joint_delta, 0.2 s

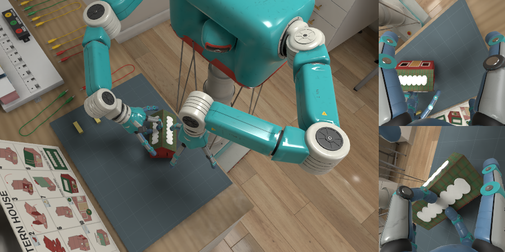R joints 77 15 -69 57 119 -79 95, 430 69 100, -48 48 -73, 52 -51 -68, 22, tips 0 -19 112, 82 0 119, 0 17 112, -82 0 118. L joints 81 62 -70 115 95 -89 -19, 412 216 173, 0 0 -100, -1 100 0, 126, tips 0 84 116, 84 0 116, 0 -84 116, -84 0 116. Torso joints 468. Base. Camera 707 453 1017, -35 -31 -88, -71 70 4

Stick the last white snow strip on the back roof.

R499500499503499502502502t500498500i500500500m500502500r500500500 Lt500500500m500500500r500500500
